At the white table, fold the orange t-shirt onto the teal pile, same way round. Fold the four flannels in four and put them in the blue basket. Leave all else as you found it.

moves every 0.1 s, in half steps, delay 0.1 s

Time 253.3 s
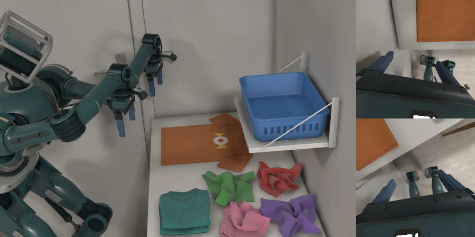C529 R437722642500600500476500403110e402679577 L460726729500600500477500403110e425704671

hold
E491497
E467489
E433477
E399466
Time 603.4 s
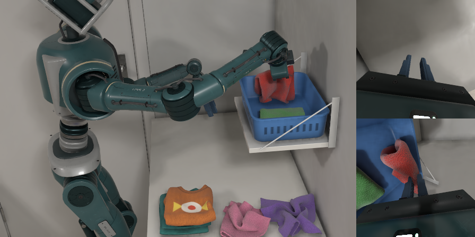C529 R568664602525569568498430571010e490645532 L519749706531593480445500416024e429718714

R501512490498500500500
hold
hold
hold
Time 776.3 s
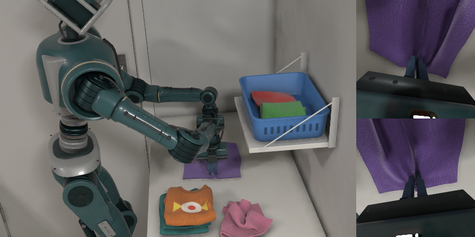C529 R511773633502599512600499497008e490694558 L514772680501599487400502504006e440715704

R496468498498504478500 L496470502500502478500
R502454500498502472500 L500454502500500472500
R514444499499498470500 L506444501501496470500
R524440498499494470500 L512442501499494470500
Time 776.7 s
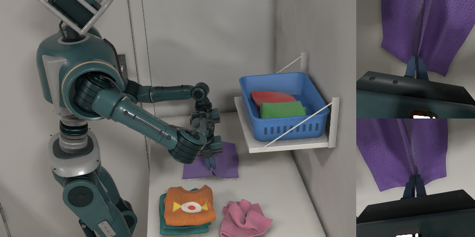C529 R512764632520597511598481496006e490691555 L514763681519597488402520504006e431719709

R530440497498492472490 L518440502498492472500
R534440497498492472500 L518440502498492472500
R534440497500492476500 L520442500500492476500
R534442497500492478500 L520444502502492478500
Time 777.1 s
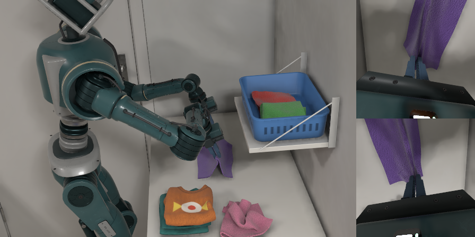C529 R519751632538592513592462501005e492686552 L517750681539592488408539498006e427720711

R534444497500492480500e509470489 L524442502502492480500
R536444497500492480500 L524444502502492480500
R530454497499494484500 L520454500501494484500
R522468498501496488500 L514468499501494488500
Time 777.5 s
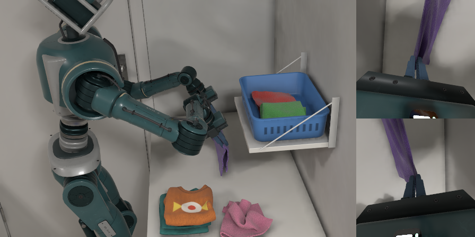C529 R525740632549586515586450506005e493681549 L522739681551586491414550494006e428719712

R512484499 L510484501
L504496502
hold
hold
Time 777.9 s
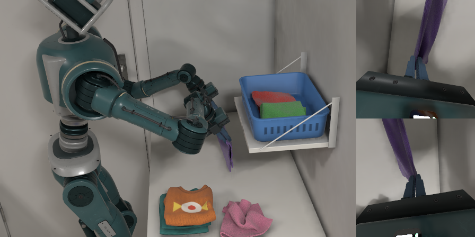C529 R527738632551585517585448506005e493680549 L523737681553584492415553493006e429719711

hold
hold
hold
hold
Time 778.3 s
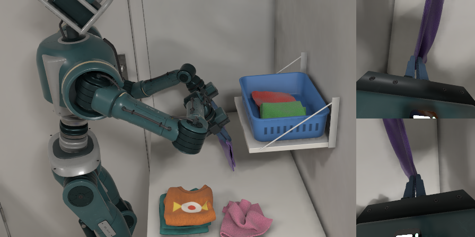C529 R527738632551585517585448506005e493680549 L523737681553584492415553493006e429719711

R454502496 L452502500e461516507
R422502495 L422502499e439524513
R472500498 L474502502e480510504
R546500500 L546502504e535488489
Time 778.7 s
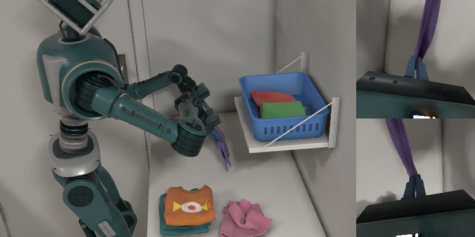C529 R518737631551584517585447506005e493682548 L514737680554584492416553493006e422721713

R522504500 L520504502
R458502496 L454502500
R480498498 L478498502
R552498501 L550500502
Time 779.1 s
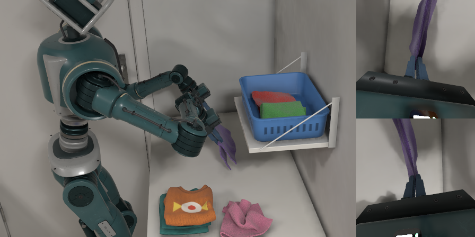C529 R518737631551584517585447507005e492682548 L514737680554584492416553493006e422721713

R568504500 L568504502
R532502499
L502498502
hold
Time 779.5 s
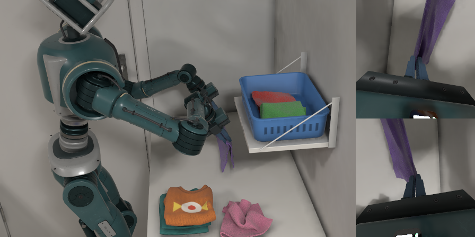C529 R526738632551585517585448506005e493681549 L523737680553584492415553493006e429719711

hold
hold
hold
R502500498 L500500502
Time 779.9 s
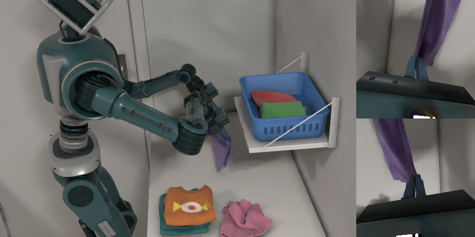C529 R527738632551585517585448506005e493681549 L523737680553584492415553493006e429719711

hold
hold
hold
R494508501498502498500 L492508505
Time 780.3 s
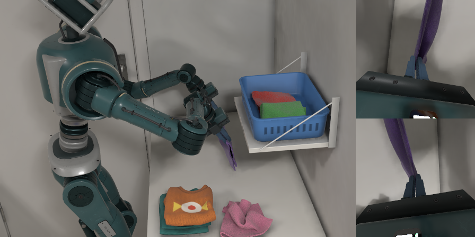C529 R527738632551585517585448506005e493681549 L523737681553584492415553493006e429719711

R484518505496502496500 L481518508500500498500
R467526507494502495500 L467526511
R457528508492504495500e502518524 L455528510500500496500
R448528503492506495500 L447528507
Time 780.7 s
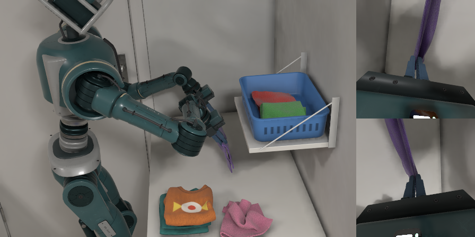C529 R521742633553584513584446507005e493684552 L517741682555583492416554493006e421721713

R446524501494504495500 L443526505502500496500
R446528497494504495500 L446528501
R450532498494504495500 L448532499500500498500e438512503
R452536496494504497500 L452538500500500498500
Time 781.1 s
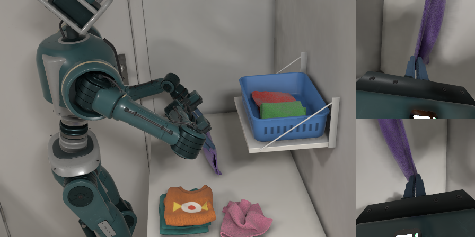C529 R510748633556582509582443506005e491690556 L506747682556582492417556493006e409724716

R454540496494504497500 L452540498500500496500
R454544494494502495500 L454544498502500496500
R458544496496502496500 L456544498502500496500
R458544496498502496500 L456544498500500496500
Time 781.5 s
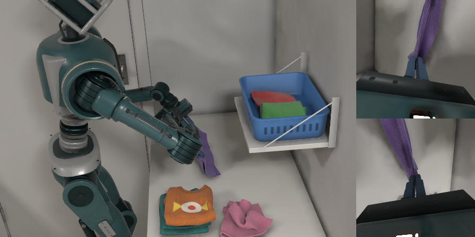C529 R500756632558581505581441506005e488696559 L496755681559581492419558494006e397725716

R458544496498502496500 L456544498500500496500
R456544494e483528515 L456546498
R458542494498500498500e485524513 L456544498
R466536497 L464536499
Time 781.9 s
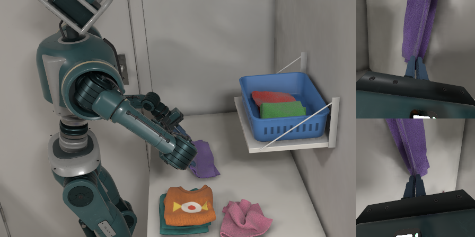C529 R492765632560580505579440506005e485702561 L487764680560580492420560494006e386724717

R476526498 L474526500
R488514497 L486516501
R496506498
hold
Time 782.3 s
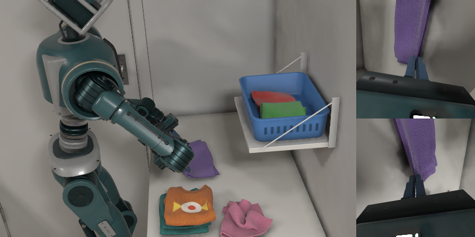C529 R488768631560580505579440506005e483704562 L484767680560580492420560494006e383724717

hold
R498502502498500498519 L496502500500498496518
R496502504 L494500497503498494500
R496502504500500498500
hold
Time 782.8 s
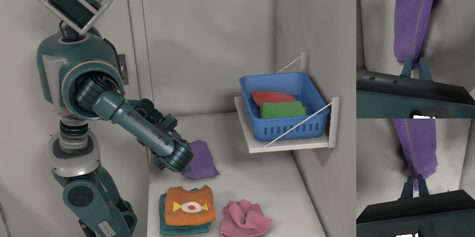C529 R487768632561579504579439507022e482705563 L483767680562578494422562494024e381724716

hold
hold
R492492499500500502500 L494494499498500502500
R486484499500500504500 L488486497498500504500
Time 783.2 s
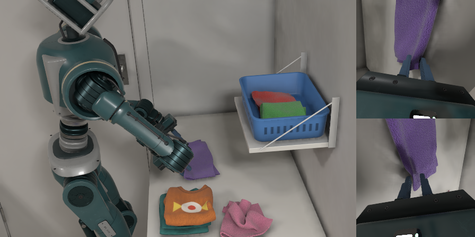C529 R487768632561579505579439506024e482705563 L483767680562578493421561494024e381724716

R482472498499500508500 L484474497499500508500
R484462501501500514500 L484464497499500514500
R492456499503498516500 L492458501498500518500
R500458496502498518500 L499458506498500518500
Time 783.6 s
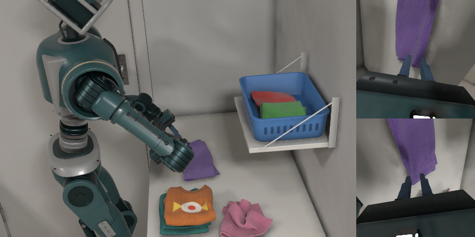C529 R484761632554584505584446507024e484703561 L480760680555583492416554493024e383723718

R505466494503498516500 L505464506499500516500
R506474497503498510500 L506476503499500512500
R504486498 L504488500
R502496500500500502500 L502496500
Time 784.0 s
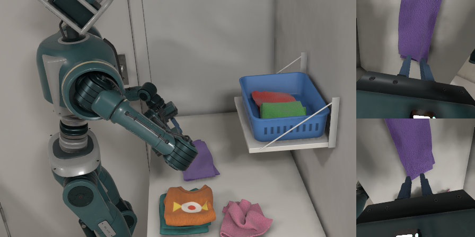C529 R485755631547588507588453507024e486699557 L481755680548588492412547493024e389724718

hold
hold
R504500502496494500540 L506498505496496504500
R509500507492486499540 L513498511493492507500
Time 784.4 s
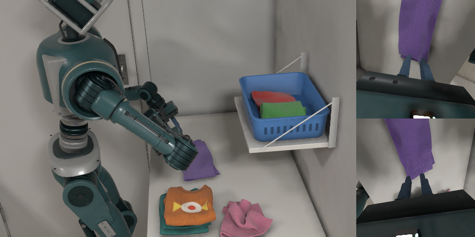C529 R485755631547588507588453510030e486699557 L482754681546588491412546490024e390724718

R515500515488476501540e519480516 L523496518489486513500
R516500519486470501535e523476518 L528496521486482517500
R518498520486468501500e522474520 L530494523484480519500
R518498520486466501500 L530494523484480519500
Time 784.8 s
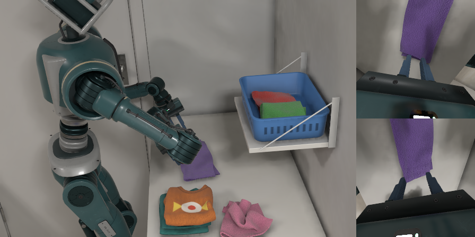C529 R488755635545589508584455530062e490695561 L487754685538592488409535477024e398725717

R518498520484466501500 L528492521486480519500
R516500521484468501500 L528494521486478519500e546502482
R516500523484468501500 L528494521484478519500
R516500521484468501500 L528494521484480519500
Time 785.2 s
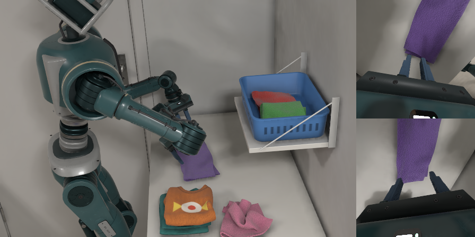C529 R492755639543590508574460554070e493690565 L493752689528594482410519460024e407725714

R516500521484466501500 L530494521484480517500
R516500521486466501500 L529494519486480517500
R516498523486466501500 L529494519487480515500
R514500521484468501500 L530494521489480511500
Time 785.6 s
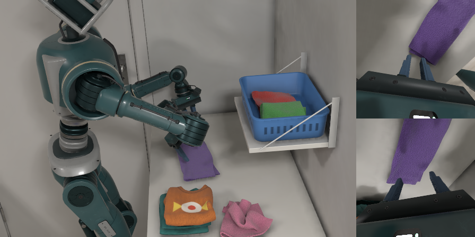C529 R496755644540591508557469576070e496686570 L499751694519595475416502445024e417723713

R514502523484468499500 L532496521494480503500
R514504523484468499500 L532496521498482500500
R514504523484466499500 L532496519498482498500
R514506523484466501500 L532494521498482498500
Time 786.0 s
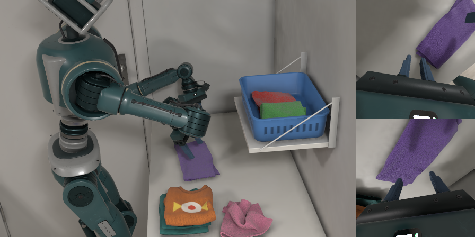C529 R499756649539592506536478591070e498682576 L506750698522594475424500434024e422722712

R514508523486468501500 L532494521498480496500
R514510525486468499500 L532496521498480496500
R512510525486468499500 L532496519498482498500
R514512525484466499500 L530496519498482498500
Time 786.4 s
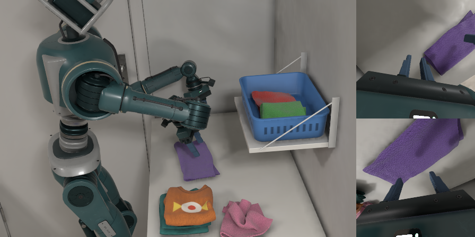C529 R502758654538592505514488598070e498680583 L513749702526594477434500425024e426720712

R514512525484468499500 L530496519498482498500
R512512525484468499500 L530498519498482498500
R508510521488474499500 L525498516498484498500
R507508515492480499500 L519498512498488498500
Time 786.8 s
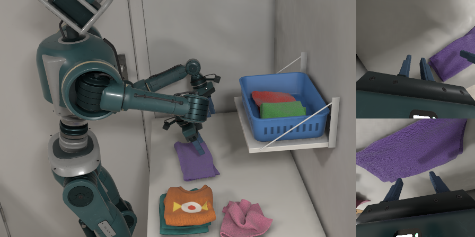C529 R504760658538592504495498600070e498679589 L518749706530593478443500418024e429719711

R503504506 L510498505500494498500
hold
R500500502500500500500
hold
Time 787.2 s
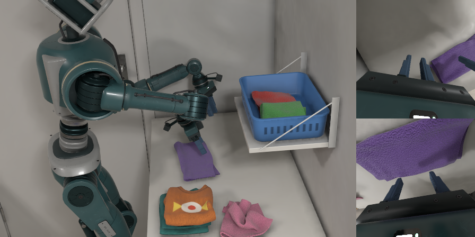C529 R504761659538592504490500600070e498678590 L519748706531593479445500417024e430719711

hold
R490532503499492506500e495510508
R481560508497484508500
R485548507497488506500
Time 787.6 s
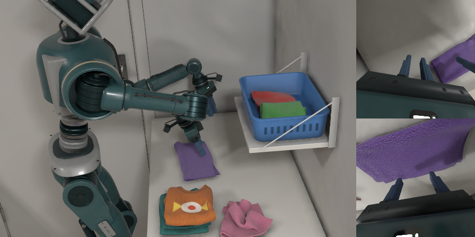C529 R502767660535594505485500599070e497681592 L519748706531593479445500417024e430719711

R496518504
hold
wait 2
R500502500
R500504500
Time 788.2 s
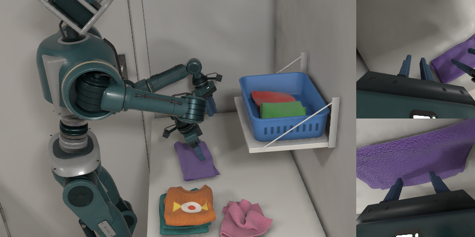C529 R502769661534594505483501599070e496682593 L519748706531593479445500417024e430719711

R500508500
R500508500
R500508500
R500508500
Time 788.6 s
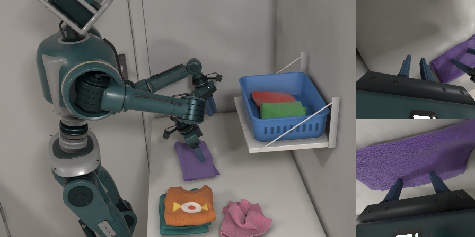C529 R502771661534594505483500599070e496683593 L519748706531593479445500417024e430719711

R500508500
R500508498
R498508498
hold
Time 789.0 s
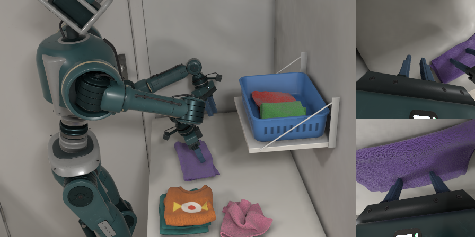C529 R502772661534594506483500599070e495684593 L519748706532593479445500417024e430719711

hold
R500508498
hold
R498508498500500502500
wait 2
R500506498500500500497
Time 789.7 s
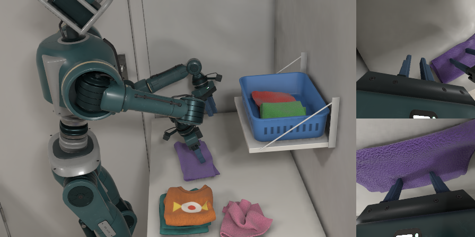C529 R502772661534594506483500599070e495684593 L519748706532593479445500417024e430719711

hold
R500508498500500502497
hold
R498508498498500502497
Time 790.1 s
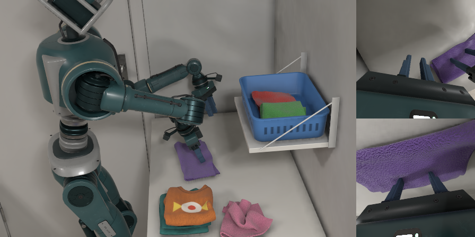C529 R502772661533594506483500598065e495684593 L519748706532593479445500417024e430719711

hold
R498506498500500500497
hold
R500508498500500500497
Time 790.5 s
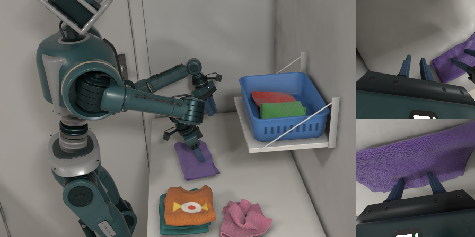C529 R502772661534594506482500598060e495684593 L519748706532593479445500417024e430719711

hold
R500508498500500502497
hold
R500508498498500500497
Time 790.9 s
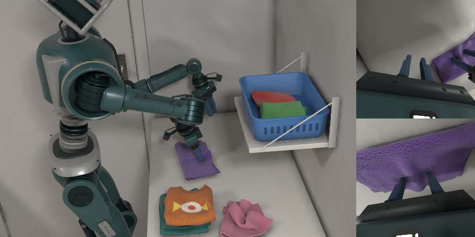C529 R502772661533594506482500598055e495684593 L519748706532593479445500417024e430719711

hold
R500508498500500500497
hold
R500508496500502502497
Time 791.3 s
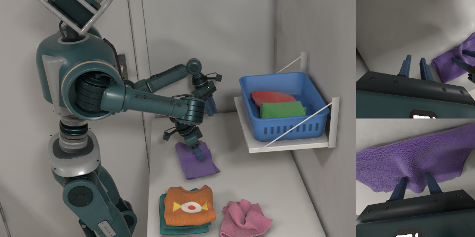C529 R502772661534594506482500598050e495684593 L519748706532593479445500417024e430719711

hold
R498508496498500502497
hold
R500508498500500500497
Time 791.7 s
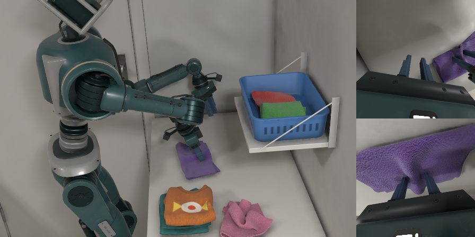C529 R502772661533594506482500598045e495684593 L519748706532593479445500417024e430719711

hold
R500508496500502500497
hold
R498508498498500502497
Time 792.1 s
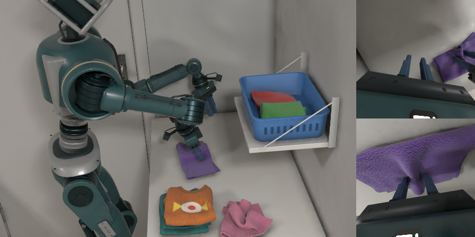C529 R502772661534594506483500598037e495684593 L519748706532593479445500417024e430719711

hold
R500508498500500502497
hold
R500508496500500500497
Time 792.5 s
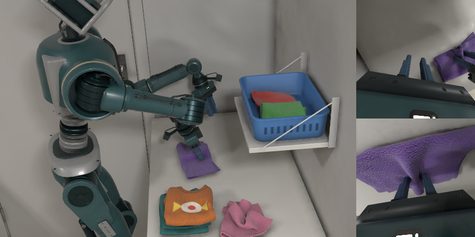C529 R502772661533594506482500598032e495684593 L519748706532593479445500417024e430719711

hold
R498508496498500500497
hold
R500508498500502502497
